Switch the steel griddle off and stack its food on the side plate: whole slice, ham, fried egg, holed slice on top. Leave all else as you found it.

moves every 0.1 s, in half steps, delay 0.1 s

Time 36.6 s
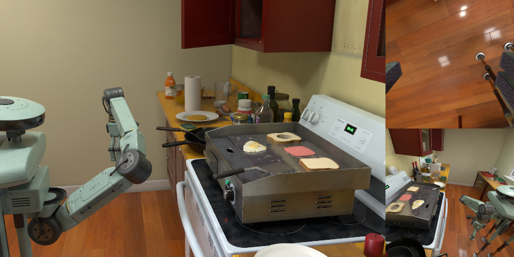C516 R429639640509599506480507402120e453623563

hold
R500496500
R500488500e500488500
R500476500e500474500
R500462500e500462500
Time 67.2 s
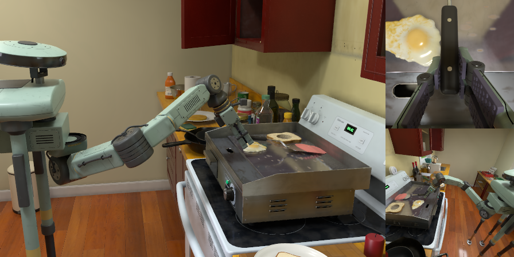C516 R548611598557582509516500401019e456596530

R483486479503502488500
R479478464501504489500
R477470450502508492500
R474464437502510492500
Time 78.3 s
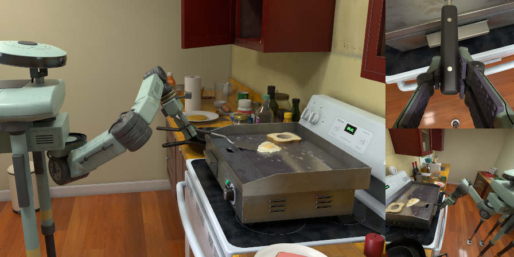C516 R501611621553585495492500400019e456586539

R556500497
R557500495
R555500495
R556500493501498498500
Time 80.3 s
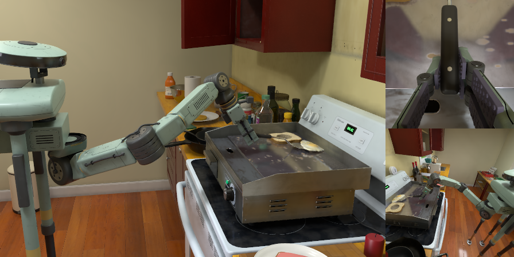C516 R555611607554584508516499401019e465598541

R472498494505500480500e480518453
R474498495505500480500
R479498497504500486500
R487500499502500492500
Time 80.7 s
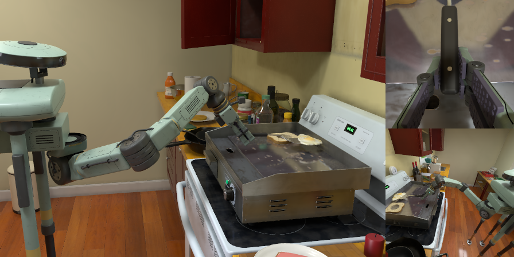C516 R550611606564576510516500401019e460601533

hold
hold
hold
hold
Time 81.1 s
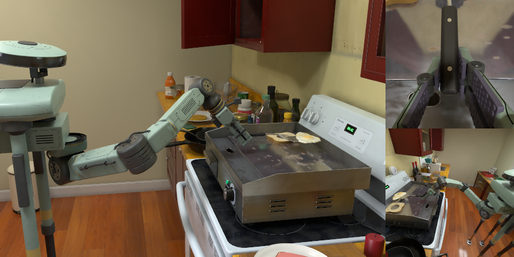C516 R549611606565575510516500401019e460601532

R497494492
R493492481501502498500
R486486467501506498500
R481484456501508498500
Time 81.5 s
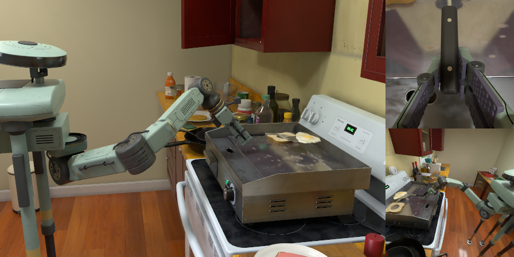C516 R547610603565575509514500401019e458600530

R474478442499508497500
R470476431499510497500
R466478421501512498500
R467482414501514498500
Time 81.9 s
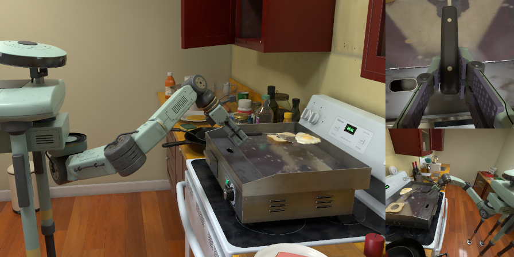C516 R541605589566575505507500400019e450599522

R465488403501516498500
R464492396501518498500
R464496391500518500500
R468498393498518499500
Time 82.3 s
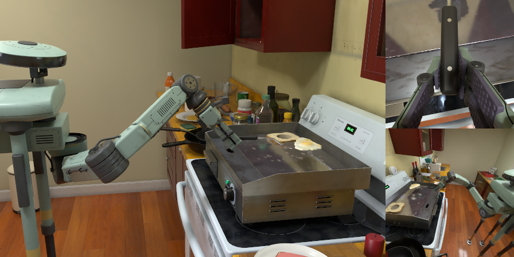C516 R534604569566575497495501400019e439601512

R468500393499518497500
R470500394499518497500
R472500393500518500500e448516470
R473500391500518500500e451518473
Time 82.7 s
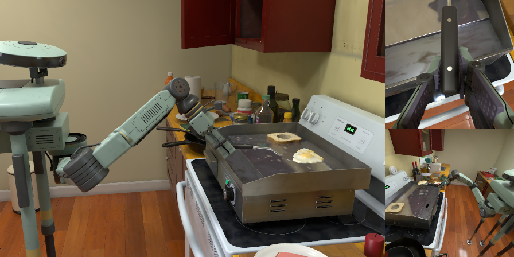C516 R527604547565575489483500401019e426604505

R470504392499518497500e448518474
R471512396499518497500e447518476
R470524403500520500500e451524477
R470536407500520500500
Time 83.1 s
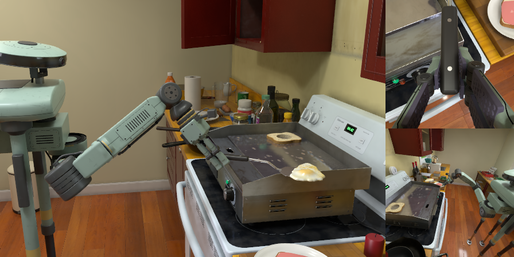C516 R521606525563575481470501405019e416608500

R468544412499518502500
R468550417499518502500
R469554420499518502500
R471556423500518500500
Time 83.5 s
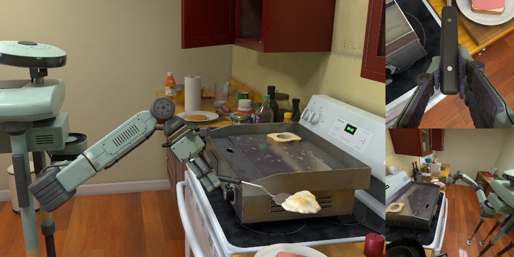C516 R515616508558577473458500409019e406615496

R474552431502516501500
R479548444501512503500
R487546461502508505500
R493544477502506505500
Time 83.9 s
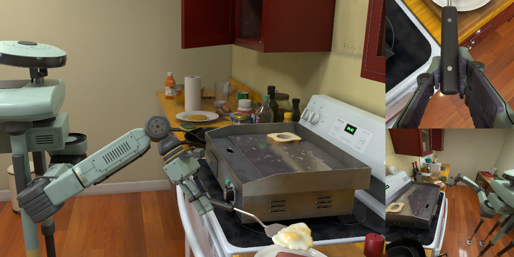C516 R510627496554579469450500413019e400621494

R499536488
R501524498500500500500
R500510500500500500500
hold
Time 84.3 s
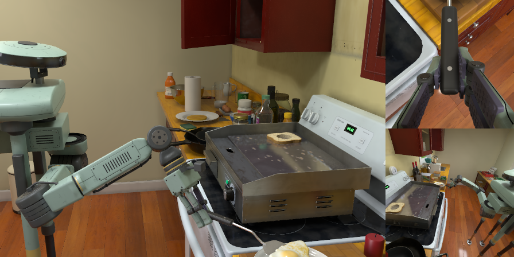C516 R510633494551580470449500414019e400623494

R500498500498500499500
hold
hold
hold
R503492499501500503500
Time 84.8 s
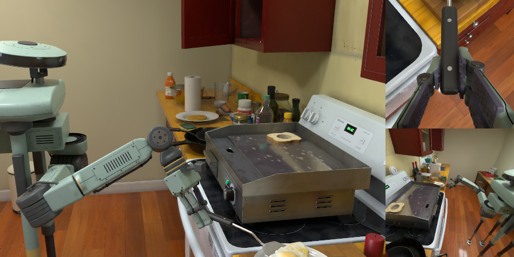C516 R510633494551581470449500414019e400623494

R505486498503500508500
R504480502507500510500
R496478505507500510500
R490476507503500508500
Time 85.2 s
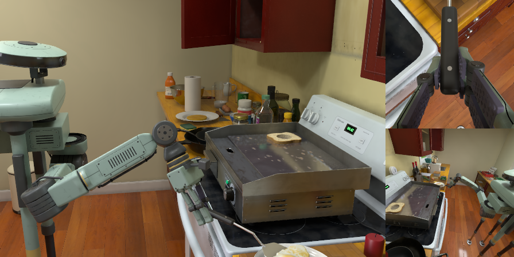C516 R510630495545585474449500414019e404619495

R485478509502500505500
R476484513503500503500
R470488517501500503500
R465490519501500503500
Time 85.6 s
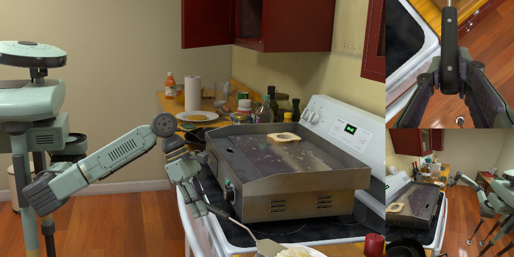C516 R506626497541588475449500414019e403616495

R462492520e471484500
R461490522e462472502
R460488521500500500500e463474503
R464486521
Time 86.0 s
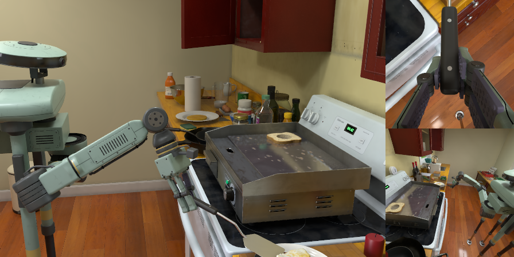C516 R498624502540588475449499414019e396612496

R473490516
R484494510
R494498504
hold
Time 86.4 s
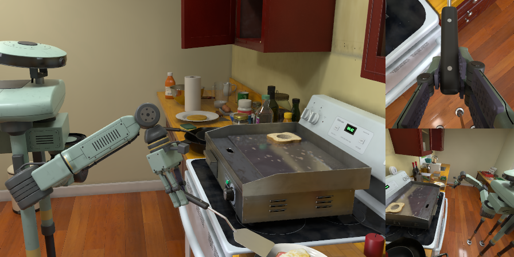C516 R494623504540588476449500414019e393611496

R501500498500500500500
R500498500
R499488502
R498474504499496497500
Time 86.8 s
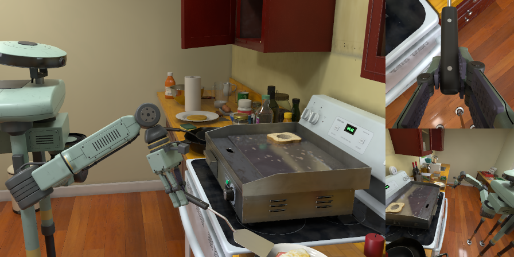C516 R494622504540589476449500414019e394611496

R499456506497494497500e489458510
R498440508498492495500e484444515
R498422514496488494500
R499412526497484492500
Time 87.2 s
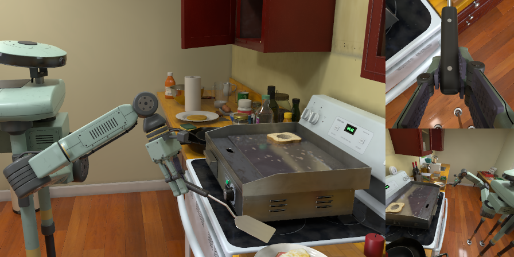C516 R494610506543587478455500411019e392602498

R503426550496480489500
R508448574496476489500
R511468591496472489500
R516480600496472489500
